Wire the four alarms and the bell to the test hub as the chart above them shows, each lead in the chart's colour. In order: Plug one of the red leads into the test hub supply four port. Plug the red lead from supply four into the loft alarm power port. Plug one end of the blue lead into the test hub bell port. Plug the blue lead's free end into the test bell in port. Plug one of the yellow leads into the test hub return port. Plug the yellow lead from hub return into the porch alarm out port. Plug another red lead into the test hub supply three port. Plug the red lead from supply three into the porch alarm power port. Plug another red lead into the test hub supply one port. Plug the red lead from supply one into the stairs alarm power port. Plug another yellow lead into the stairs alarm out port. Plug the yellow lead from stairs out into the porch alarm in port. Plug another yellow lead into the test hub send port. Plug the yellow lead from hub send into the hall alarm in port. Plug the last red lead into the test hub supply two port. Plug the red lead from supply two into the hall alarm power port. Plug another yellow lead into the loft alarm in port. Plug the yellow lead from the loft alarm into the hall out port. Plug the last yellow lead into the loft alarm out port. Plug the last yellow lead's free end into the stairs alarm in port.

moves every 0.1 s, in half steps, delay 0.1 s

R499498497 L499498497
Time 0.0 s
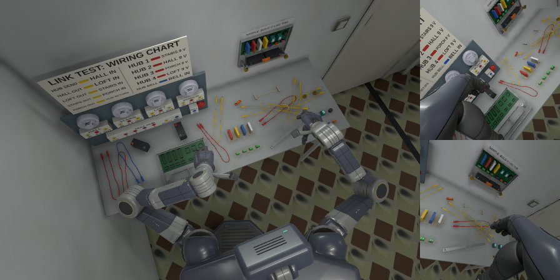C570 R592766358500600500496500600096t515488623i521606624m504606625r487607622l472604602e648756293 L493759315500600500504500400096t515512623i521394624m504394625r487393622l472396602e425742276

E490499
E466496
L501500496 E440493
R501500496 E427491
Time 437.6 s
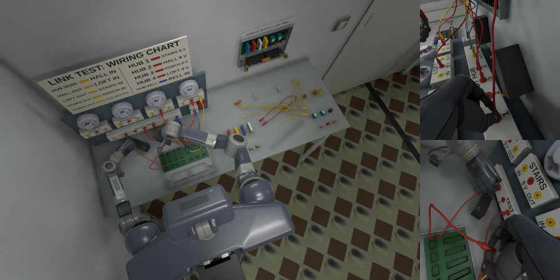C570 R432830365516598493410517540000t518535606i519556608m507545563r490543556l478542551e523791349 L373848378465547581408500460000t518464625i516447625m507455564r490457556l478458551e400818260

hold
hold
hold
L495498507
L498498499
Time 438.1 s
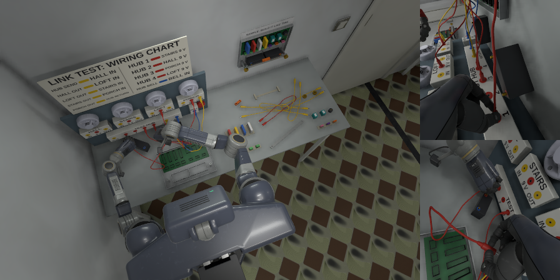C570 R432830365516599493410517540000t518535606i519556608m507545563r490543556l478542551e523791349 L373848378465547581408500460000t518465625i517448625m507455565r490458557l479459552e400818260

L500500496
L502498494
hold
hold
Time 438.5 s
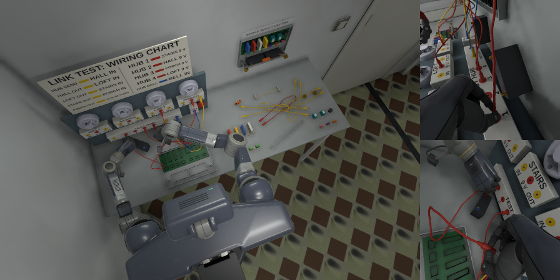C570 R432830366516598493410517540000t518535606i519556608m507545563r490543556l478542551e523791349 L373848378464547581408499460000t517465625i516447625m507455565r490458557l479459552e401819259

Lm500500499r500499500
Lt499495498i501503499m500501502r500500502l500501501
Lt498504499i499493500m500499504r500500504l500502503
Lt499510500i499486500m500501505r500502507l501502506
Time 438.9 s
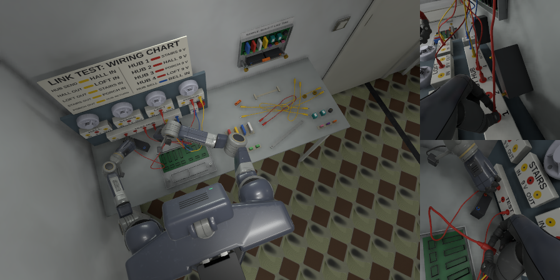C570 R432830366516598493410517540000t518535606i519556608m507545563r490543556l478542551e523792349 L373848378464546581408499460000t516465625i516446626m507456565r490458558l479459553e401819259

Lt499511500i499485500l500501505
Lt500508500i499490500m500499503r500501504l500500504
Lt500503500m500500502r500500502l500500502
Lm500500502
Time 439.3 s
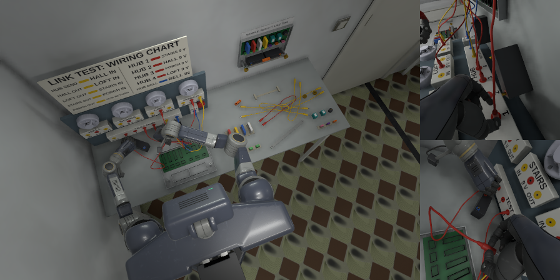C570 R432830366516598493410517540000t518535606i519556608m507545563r490543556l478542551e523792349 L373848377464546581408499460016t515475625i515432625m507456570r490459565l478461558e401819259

R502496501500498500500 L501498496m499500502
R502488507499490502500 L505496491
R501478513497480501500 L508494484m500500502
R500460528498466499500 L513486471i500501500
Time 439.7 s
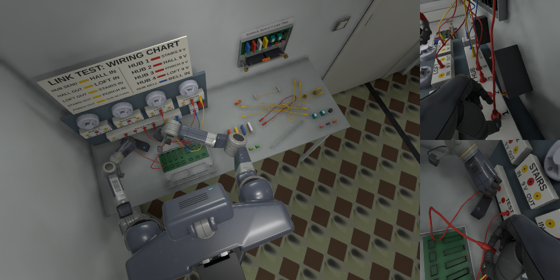C570 R431828367516599493408517535000t518535606i519556608m507545563r490543556l478542551e523790349 L374848376464546581408499460017t515475625i515431625m506455572r490459566l479461559e402820258

R495442541497450501500 L517474462
R495436545497444501500 L519458456m500501501
R496440543497446501500 L518444458e510508468
R497454531499458502500 L518432460
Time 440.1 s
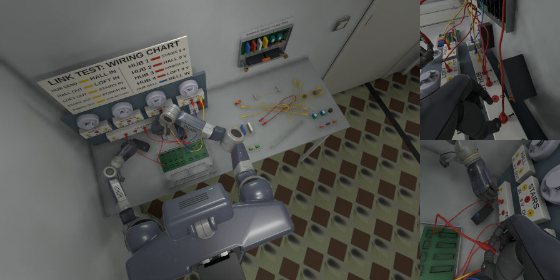C570 R430817376518598497402518499000t518535606i519556608m507545563r490543556l478542551e515778352 L377841368464546581409499460017t515475625i515432625m507456574r490459566l479461559e406823250

R499470519499474502500 L521428461500502504500
R502484507500488500500 L536428467501506515500
L551432473500510528500
R504498500 L568438479499516540500
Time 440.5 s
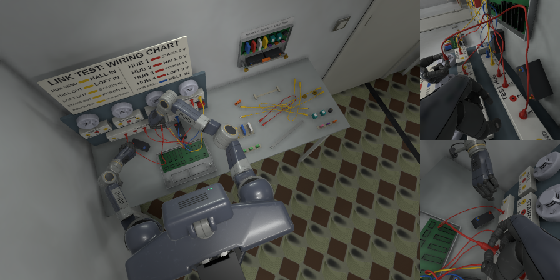C570 R429811380518598500403517482000t518535606i519556608m507545563r490543556l478542551e511774352 L383826360463543582408492462016t515475625i515432625m506457574r490459566l479461559e409824246

L579442484499520551500
L585444486500522556500
L584444488501522558500e483494504
L582444487501522558500
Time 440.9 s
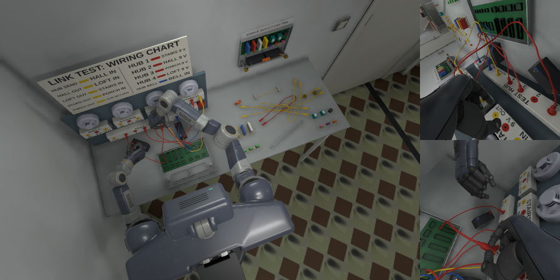C570 R430811380518598500403517483000t518535606i519556608m507545563r490543556l478542551e511774352 L400812357461528588413456476016t515475625i515432625m506457574r490459566l479461559e410825246

L583442485499522558500
L585444486499522558500
L582444487502522556500
L582444487502522556500
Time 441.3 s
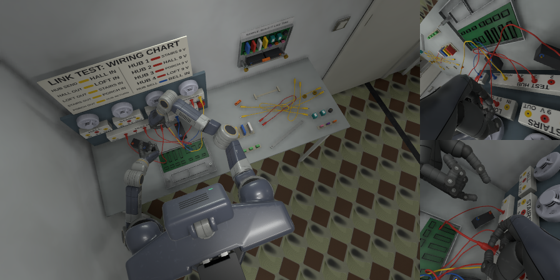C570 R430811380518598500403517483000t518535606i519556608m507545563r490543556l478542551e511774352 L416801355467514593435425487016t515475625i515432625m506457574r490459566l479461559e403821250

Rt501511496i503486490 L582450489501520554500
L578476494500516543500
L574502498499512530500
L568526501500506517500
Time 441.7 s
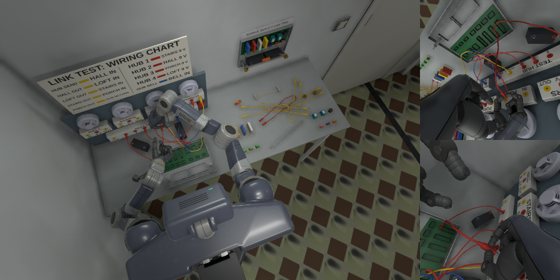C570 R430811381518598500403517483000t518535606i519556608m507545563r490543556l478542551e511774352 L434791353478502598467406494016t515475625i515432625m506457574r490459566l479461559e394812267

L562540505
L549534506
L533518504500502500500
L517508500
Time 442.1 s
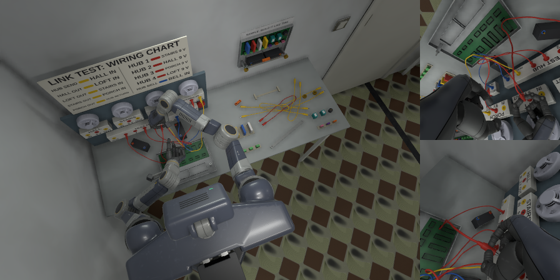C570 R430811380518598500403517483000t518535607i519556608m507545563r490543556l478542551e511774352 L447798354480500598474404495016t515475625i515432625m506457574r490459566l479461559e398812274

hold
hold
hold
L501498498
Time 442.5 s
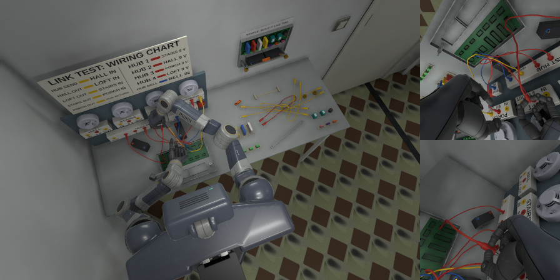C570 R430811380518598500403517483000t518535607i519556608m507545563r490543556l478542551e511774352 L449799355481500598474404495016t515475625i515432625m506457574r490459566l479461559e399813275

hold
L498498499
hold
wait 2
L496506505502500501500
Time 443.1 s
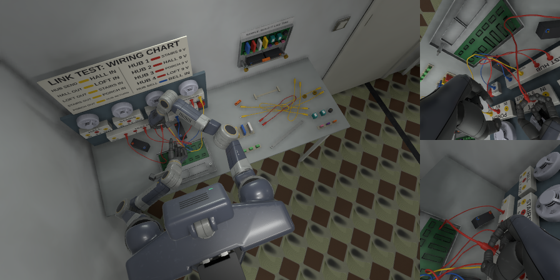C570 R430811381518598500403517483000t518535607i519556608m507545563r490543556l478542551e511774352 L448799355481500598474404495016t515475625i515432625m506457574r490459566l479461559e399812275

L487516516506502502500
L477528532509502504500
L467536541512504502500
L463536541512504502500
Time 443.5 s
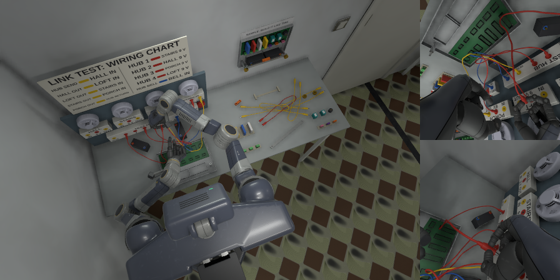C570 R430811381518598500403517483000t518535607i519556608m507545563r490543556l478542551e511774352 L444803360482495598476403491016t515475625i515432625m506457574r490459566l479461559e397814267

L462530537510504502500
L461520528
L462512522
L471506519
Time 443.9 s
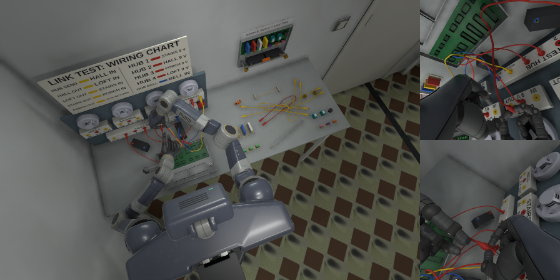C570 R430811381518598500403517483000t518535607i519556608m507545563r490543556l478542551e511774352 L435809368484489598476404486016t515475625i515432625m506457574r490459566l479461559e393813261

L482500519
L490498515
L498498510
L503498503
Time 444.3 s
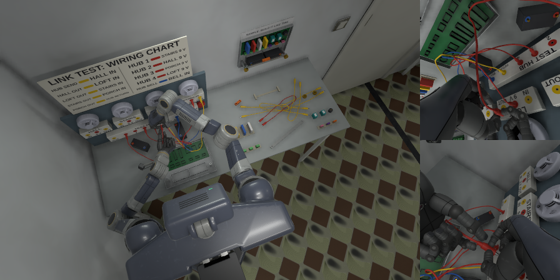C570 R430811381518598500403517483000t518535607i519556608m507545563r490543556l478542551e511774352 L431810372484489598476404486016t515475625i515432625m506457574r490459566l479461559e391812262

L503498499502500501500
L501498498
hold
Lt500495500i500504500
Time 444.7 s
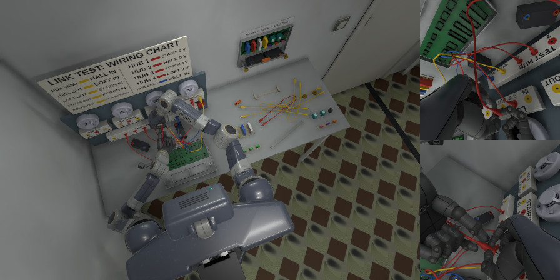C570 R430811380518598500403517483000t518535607i519556608m507545563r490543556l478542551e511774352 L431809373485489598476404485016t515475625i515432625m506457574r490459566l479461559e391811262

Lt500494500i500505500
Lt500494500i500505500
Lt500495500i500505500
Lt500495500i501505500
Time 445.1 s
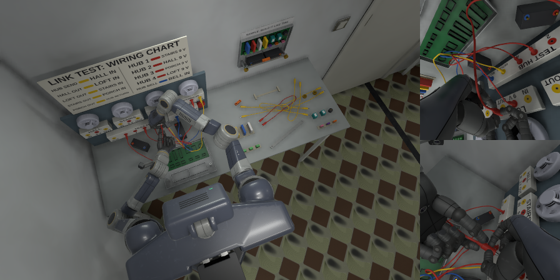C570 R430811381518598500403517483000t518535607i519556608m507545563r490543556l478542551e511774352 L431810373485489598476404485007t515469625i515437626m506457574r490459566l479461559e391811263

Lt500495500i501505500
Lt500495500i501505500
Lt499495500i500505500
Lt499495500i500506500
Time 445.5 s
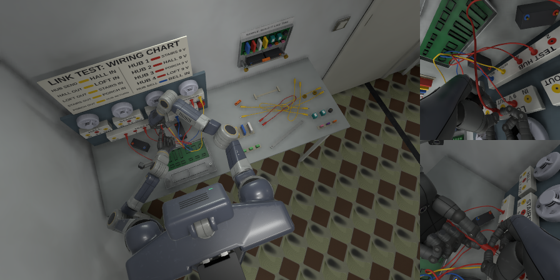C570 R430811381518598500403517483000t518535607i519556608m507545563r490543556l478542551e511774352 L431810373485489598476404485000t515463625i516443626m506457574r490459566l479461559e391811262

Lt500494500i500500499
Lt501495498i501506498
Lt501490497i502511497m500500498r500500498l500500498
Lt501490496i502513497m500500497r500500497l501500497
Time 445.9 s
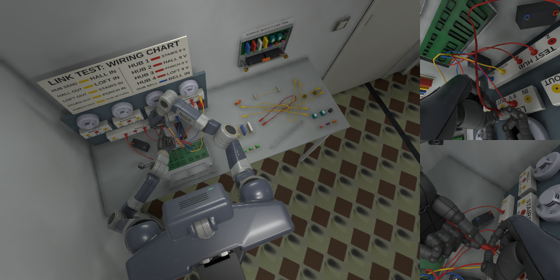C570 R430811381518598500403517483000t518535607i519556608m507545563r490543556l478542551e511774352 L431810373485489598476404485000t515461625i516443626m506457574r490459565l479461559e391811262

Lm500500497
Lm500500497r500500497l501499497
Lm500500497r500500497
Lm500500497l500500498
Lm500500497r500500497l500500498
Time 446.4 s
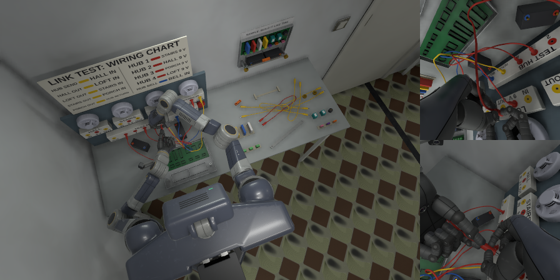C570 R430811381518598500403517483000t518535607i519556608m507545563r490543556l478542551e511774352 L431810373485489598476404485000t515461625i516444626m506457569r490459561l479460555e391811262

hold
Lm500500497r500499497l500499498
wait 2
Rt500506498i502493495 Lm500499498r499499499l500499499
Rt501500500i500499500
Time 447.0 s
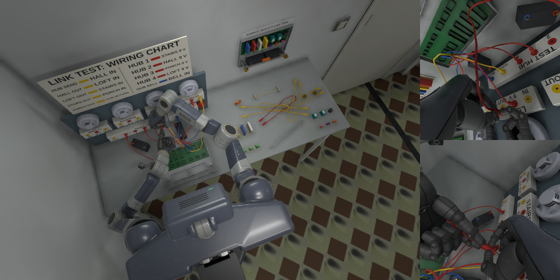C570 R430811381518598500403517483000t518535607i519556608m507545563r490543556l478542551e511774352 L431810373485489598476404485000t515461625i516444626m507457565r490459557l479459552e391811262

Rt500498500i500501500
Rt500497500i499503500
Rt500496501i499504499
Rt500493500i499510499m500499503r500499502l500499501
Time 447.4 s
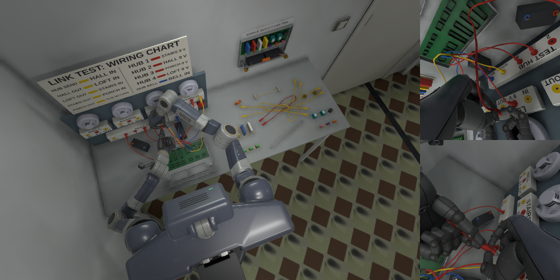C570 R430811380518598500403517483004t518533607i518558608m507545563r490543556l478542551e511774352 L431810373485489598476404485000t515461625i516444626m506456564r490458557l478458552e391811262

Rt499492501m500499507r500500504l501498505
Rt499496499i499506500m500498507r500499504l500499504 L503500499
Rt499500499m500500506r501497504l501498504
Rm500500505r500498504l501499504
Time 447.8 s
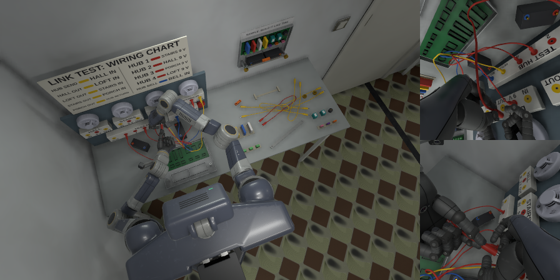C570 R430811380518598500403517483015t518525607i517567607m507543570r490542560l478540555e511774352 L431810373485489598476404485000t515461625i516444626m507456564r490458557l478458552e391811263

R502496501r500499504l501499504
R502490507r500501503
R499476514r500500502
R498460523r500500502l500500501
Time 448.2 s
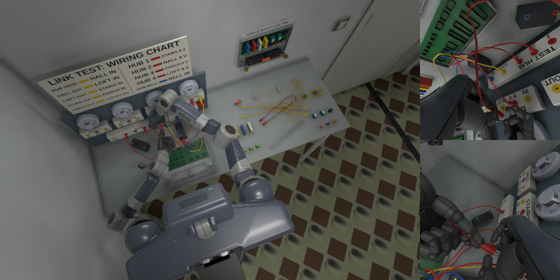C570 R429810382518598500403517483014t517527606i517567608m507543574r490541565l479539559e510771352 L431810373485489598476404485000t515461625i516444626m507456564r490458557l478458552e392811263

R497456514502510501500 L499498491499498504500
R494466493504524501500 L493500478497496507500
R493482478504530500500e519502507 L486500458493494517500e501504481
R496498471503528499500 L478502434487490527500
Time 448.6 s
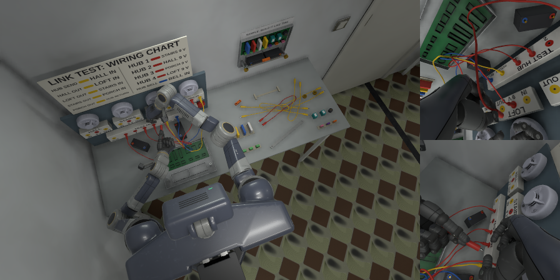C570 R428802383517599499402517494013t517527606i517567608m507543574r490541566l479539559e510768353 L430810370483490598481403487000t515461625i516444626m507456564r490458557l478458552e391812260

R497504475502520501500 L469504419487486534500
L462506416486484537500
R501500496 L451506434482482540500
L436506465482482542500
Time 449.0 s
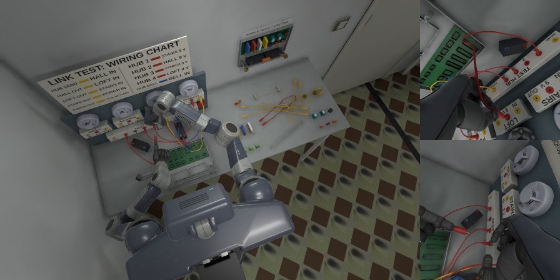C570 R427802380517599498402517506013t517527606i517567608m507543574r490541566l479539559e512770354 L423811355477494597503400495000t515461625i516445626m507456564r490458557l478458552e390812254

L424508496483482543500
L416508519483482543500e483478528
L421508532486484537500
L437508542489488528500
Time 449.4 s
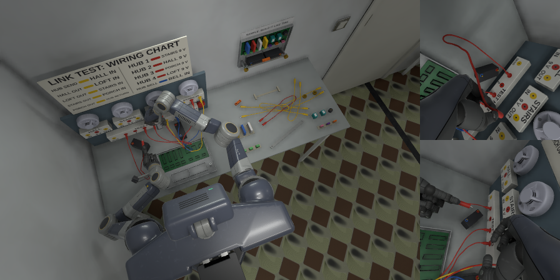C570 R427803380517599498402517506013t517527606i517567608m507543574r490541566l479539559e512770354 L406813352466497594535407510000t515461625i516445626m507456564r490458557l478458552e385806257

L453508548493492517500
L468508554
L478506558499500502500
L481506555
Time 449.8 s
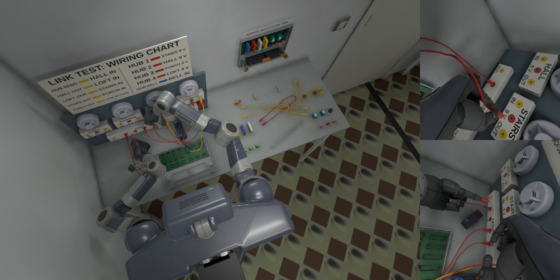C570 R427803380517599498402517506013t517527606i517567608m507543574r490541566l479539559e512770354 L394815365460497592547413518000t515461625i516444626m507456564r490458557l478458552e384802267

L485506545
L490504531
L496502516
hold
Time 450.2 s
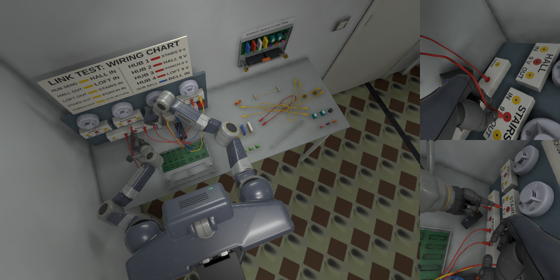C570 R427803380517599498402517506013t517527606i517567608m507543574r490541566l479539559e512770354 L390817374460497592547414518000t515461625i516444626m507456564r490458557l478458552e384800272

hold
hold
hold
hold
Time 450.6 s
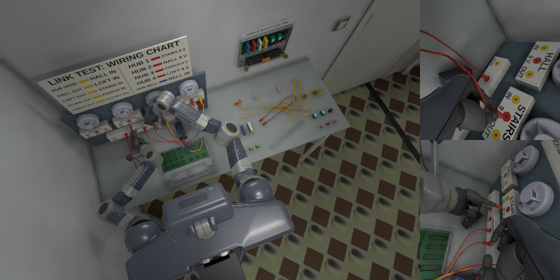C570 R427803380517599498402517506013t517527606i517567608m507543574r490541566l479539559e512770354 L390817375460497592547413518000t515461625i516444626m507456564r490458557l478458552e384800272

hold
L503498497
hold
hold
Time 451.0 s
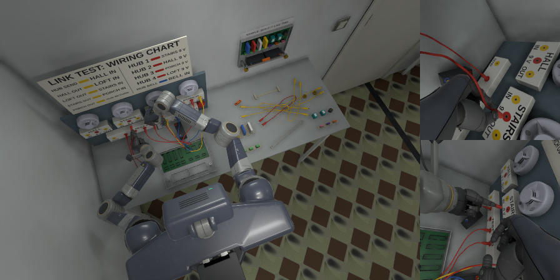C570 R427803380517599498402517506013t517527606i517567608m507543574r490541566l479539559e512770354 L390817374460497592547413518000t515461625i516444626m507456564r490458557l478458552e384800272

hold
hold
hold
L501498503498496499500
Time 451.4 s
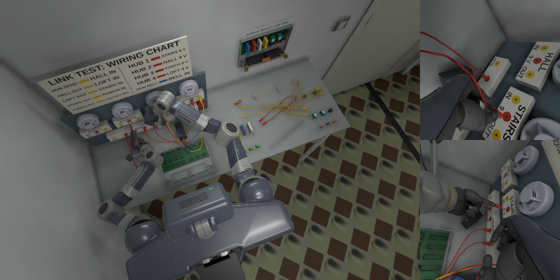C570 R427803380517599498402517506013t517527606i517567608m507543574r490541566l479539559e512770354 L390817374460497592547413518000t515461625i516444626m507456564r490458557l478458552e384800271

L499498508498494499500
L499500514496492499500
L497500518496490499500
L498498516498492499500
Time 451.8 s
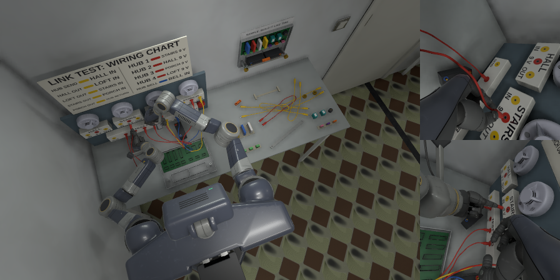C570 R427803380517599498402517506013t517527606i517567608m507543574r490541566l479539559e512770354 L389817378455500589545414523000t515461625i516444626m507456564r490458557l478458552e386799277

L498498512498494499500
L496498509
L499498508
L500498506
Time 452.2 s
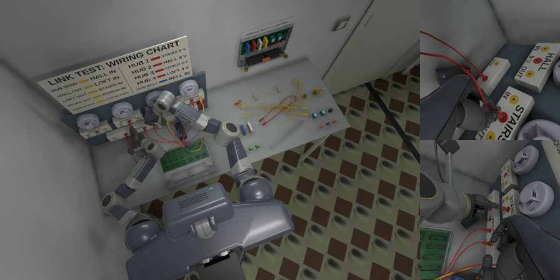C570 R427803380517599498402517506013t517527606i517567608m507543574r490541566l479539559e512770354 L388817380452501588544414525000t515461625i516444626m507456564r490458557l478458552e387798280

L500498504
L499498504
hold
hold
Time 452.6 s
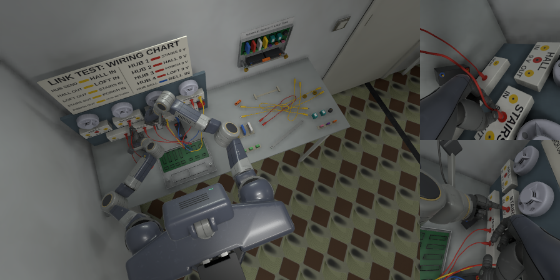C570 R427802380517599498402517506013t517527606i517567608m507543574r490541566l479539559e512770354 L388817381452501588544413525000t515461625i516444626m507456564r490458557l478458552e387798280

hold
hold
L500498504
L499498508
L498498512
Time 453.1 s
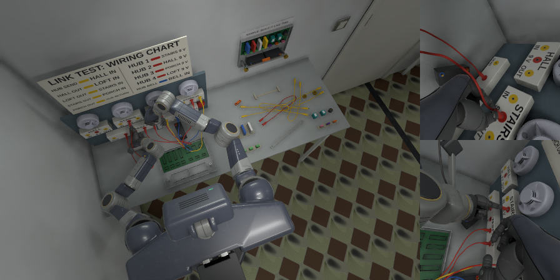C570 R427802380517599498402517506013t517527606i517567608m507543574r490541566l479539559e512770354 L388817381452501588544414525000t515461625i516444626m507456564r490458557l478458552e387798281

L496498516
L495496519
L492496521
L491496522
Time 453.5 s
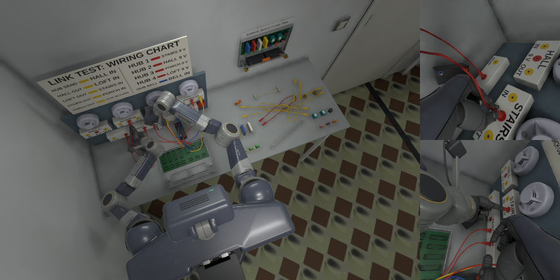C570 R427802379517599499402517506013t517527606i517567608m507543574r490541566l479539559e512770354 L387817383452501588544414525000t515461624i516444627m507456564r490458557l478458552e388797282

L493498517
hold
L493498517
hold
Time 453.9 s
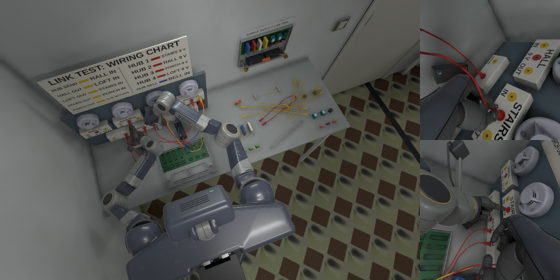C570 R427802379517599499402517506013t517527606i517567608m507543574r490541566l479539559e512770354 L387817383452501588543413525000t515461624i516444627m507456564r490458557l478458552e388797283

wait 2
L497498507
L500500500
L501500498
L501498496
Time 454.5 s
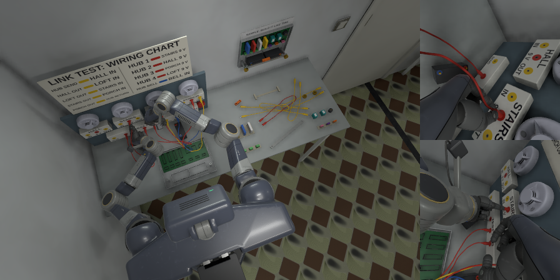C570 R427803380517599498402517506013t517527606i517567608m507543574r490541566l479539559e512770354 L388817383452501588544414525000t515461624i516444627m507456564r490458557l478458552e388797282

L501498496
hold
hold
hold
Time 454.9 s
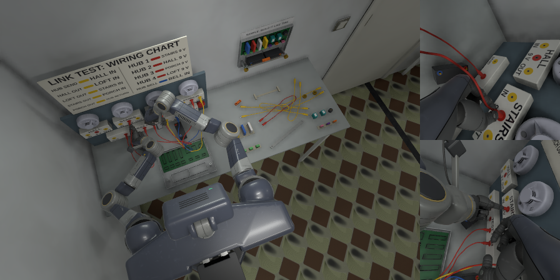C570 R427803380517599498402517506013t517527606i517567608m507543574r490541566l479539559e512770354 L388817383452501588544414525000t515461625i516444627m507456564r490458557l478458552e387798282

Lt501490497r500499500
Lt501496498i501506497m500500502r500500502l501500501
Lt500506500i499495499m500500504r501503503l501503503
Lt500512500i499488499m500501509r500501505l500501504
Lt500513500i499487500m500500506r500501504l500502506
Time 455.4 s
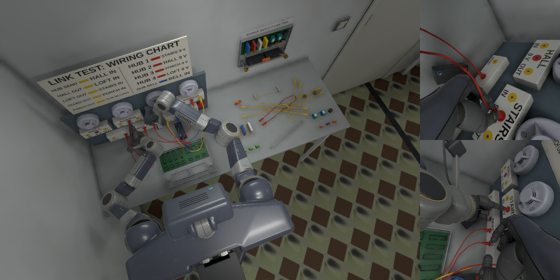C570 R427803380517599498402517506013t517527606i517567608m507543574r490541566l479539559e512770354 L387817383452501588544414525000t515464624i516443625m507456567r490460559l479460554e387798281

Lm500499504r500500503
Lt500504500i499497500m500500502r500500502l501501504
Lr500500502
R505500498 L503498497r500500502
R518500492 L507500492m500500501r500500502
